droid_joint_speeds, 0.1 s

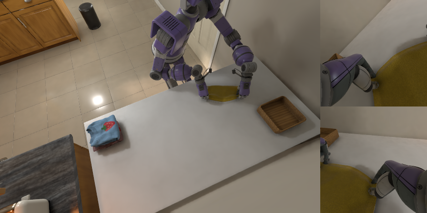R joints 3 13 -24 130 -22 -82 85, 356 -121 817, 24 35 -91, 64 -76 -12, 4, tips 15 33 124, 16 61 125, 6 44 73, -10 41 65. L joints 62 18 -53 81 45 -65 -7, 524 7 818, -7 9 -99, -63 77 12, 5, tips 14 -32 124, 16 -60 125, 7 -44 74, -10 -40 66. Torso joints 469. Base. Camera 565 -756 1833, -37 30 -88, 75 66 -9

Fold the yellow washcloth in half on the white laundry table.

[-0.03, -0.02, -0.06, -0.01, -0.15, 0.04, 0.03, 0.87, -0.002, -0.017, -0.004, -0.002, 0.016, -0.004, 0.000, 0.000, 0.000, 0.000, 0.000, 0.000, -0.04, 0.04, 0.01, 0.06, -0.01, 0.03, 0.01, 0.87, 0.001, 0.026, -0.001, -0.002, -0.024, -0.001, 0.000, 0.000, 0.000, 0.000, 0.000, 0.000, 0.000, 0.000, 0.000, 0.00]
